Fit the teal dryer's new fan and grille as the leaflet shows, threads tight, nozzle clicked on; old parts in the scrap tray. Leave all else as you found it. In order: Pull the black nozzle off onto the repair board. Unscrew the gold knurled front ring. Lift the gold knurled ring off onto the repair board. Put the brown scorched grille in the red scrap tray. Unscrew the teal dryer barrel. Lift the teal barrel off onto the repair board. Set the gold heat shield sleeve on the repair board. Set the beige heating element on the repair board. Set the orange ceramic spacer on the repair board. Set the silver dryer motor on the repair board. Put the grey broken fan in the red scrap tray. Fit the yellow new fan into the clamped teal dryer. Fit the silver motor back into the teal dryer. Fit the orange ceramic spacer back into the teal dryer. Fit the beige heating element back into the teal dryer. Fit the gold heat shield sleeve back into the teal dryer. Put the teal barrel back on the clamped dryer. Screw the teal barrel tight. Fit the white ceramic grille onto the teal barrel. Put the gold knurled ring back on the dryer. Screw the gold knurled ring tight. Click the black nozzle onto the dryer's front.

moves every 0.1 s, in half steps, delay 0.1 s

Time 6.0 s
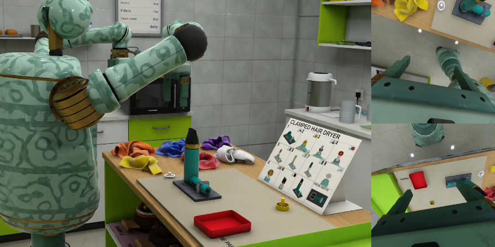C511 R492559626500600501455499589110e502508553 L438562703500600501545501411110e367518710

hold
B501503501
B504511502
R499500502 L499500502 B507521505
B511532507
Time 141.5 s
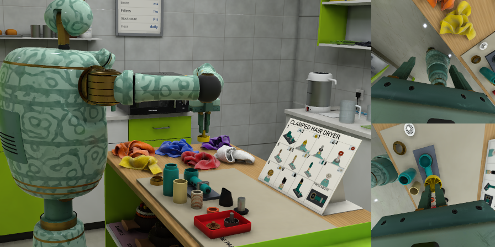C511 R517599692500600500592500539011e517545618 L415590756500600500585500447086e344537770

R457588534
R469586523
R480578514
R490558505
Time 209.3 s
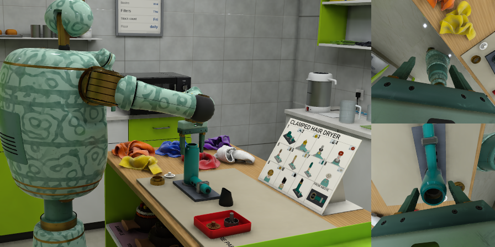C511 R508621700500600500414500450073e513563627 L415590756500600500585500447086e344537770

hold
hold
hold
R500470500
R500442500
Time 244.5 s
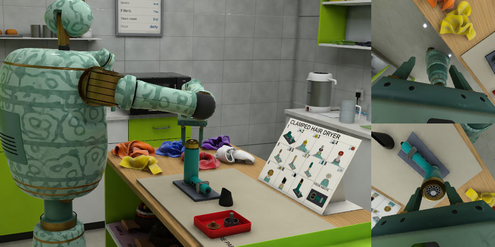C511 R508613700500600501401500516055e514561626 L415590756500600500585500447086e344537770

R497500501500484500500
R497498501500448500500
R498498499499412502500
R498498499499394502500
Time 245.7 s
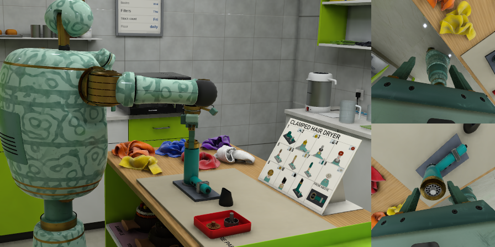C511 R508613700500600500506500400069e515550628 L415590756500600500585500447086e344537770

R500498500499392502500
R500498500499392502500
R501498498502394501500
R499500497502394501500
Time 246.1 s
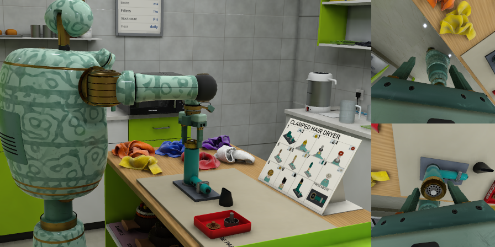C511 R508613700500600499577499436069e515546629 L415590756500600500585500447086e344537770

R500498500500392500500
R500498500499390502500
R500498500499392502500
R501500498500392500500
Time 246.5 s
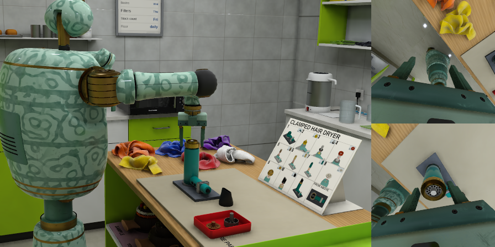C511 R508613700500600500599500511069e515543629 L415590756500600500585500447086e344537770

R499500497500394500500
R498498499499392502500
R500498500499392502500
R500498500500392500500
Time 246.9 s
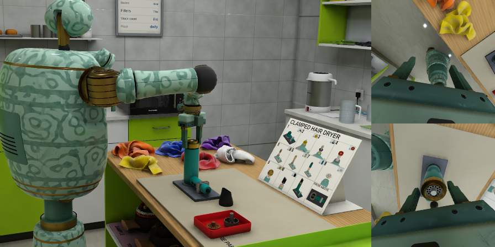C511 R508614700501600500561500579069e514540630 L415590756500600500585500447086e344537770

R498500499500392500500
R500500500499392502500
R500498500499400502479
R500498500500442500500
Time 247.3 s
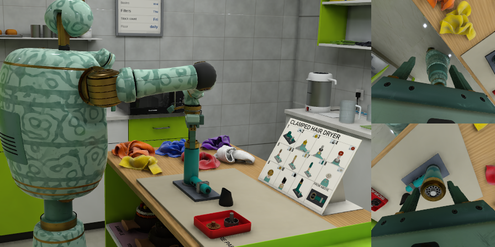C511 R508614700501600500484500599069e514537630 L415590756500600500585500447086e344537770

R498500499500486500500
R498500499500520500500
R498500499500542500500
R498500499500570500500
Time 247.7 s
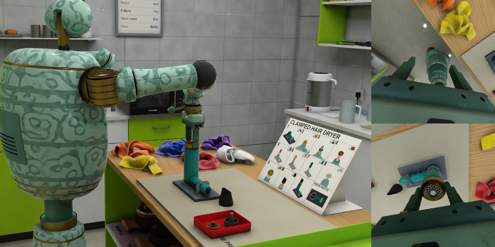C511 R508613700500600500465500594055e514537630 L415590756500600500585500447086e344537770

R498500499501594498490
R498500499501606498500
R498500499501608498500
R498500499501608498500
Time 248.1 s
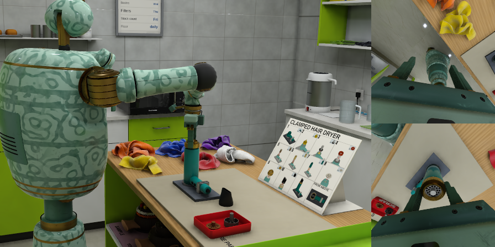C511 R508613700500600500528500596055e514538630 L415590756500600500585500447086e344537770

R498500499499606497500
R498500499499606497500
R498500499499606497500
R498500499501608498500
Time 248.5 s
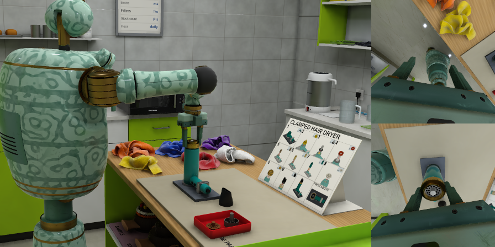C511 R508614700500600500589500546055e514541629 L415590756500600500585500447086e344537770

R498500499501608498500
R498502499499608497500
R496502499499608497500
R496502499499608497500
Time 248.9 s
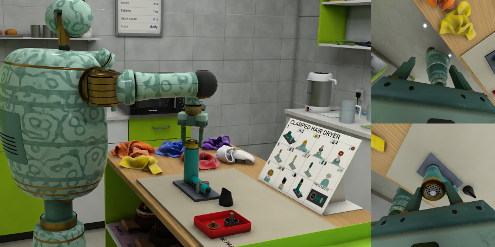C511 R508614700499600500594501467055e515544629 L415590756500600500585500447086e344537770

R496502499499604497500
R496502499499586497500
R496502499499564497500
R496502499497556497500
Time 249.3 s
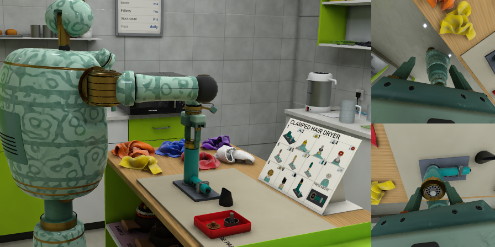C511 R508614700499600501548501412055e515548628 L415590756500600500585500447086e344537770

R496502499496554499500
R496502499496554499500
R496502499496554499500
R496502499496554499500
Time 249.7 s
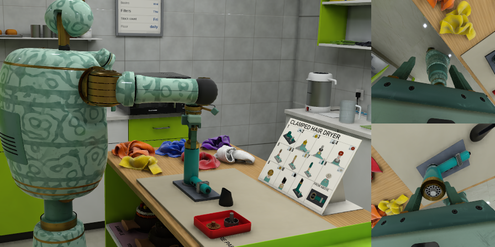C511 R508614700499600501508501400055e515550627 L415590756500600500585500447086e344537770

R496502499496554499500
R496502499496554499500
R496502501496554499500
R496502501496554499500
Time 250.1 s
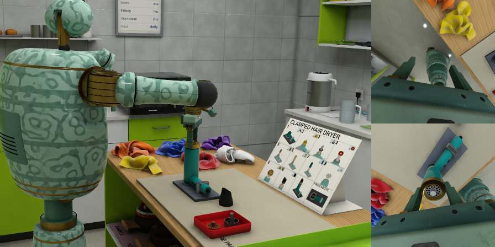C511 R508614700499600501467501406055e515552627 L415590756500600500585500447086e344537770

R496502501498554499500e497518503
R496502501498554499500
R496502501497556501500
R498498499500494500500
